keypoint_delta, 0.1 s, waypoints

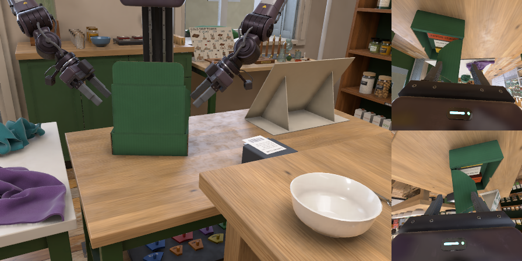R -278 295 964, 70 71 -6, 9 -1 100, 70. L 10 295 969, -70 71 -8, 12 1 -99, 70. Base. Camera 484, 1 38 92, 100 -3 0

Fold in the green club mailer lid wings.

R514497507509491515491506485 L485497506491491515510507486 B500500500
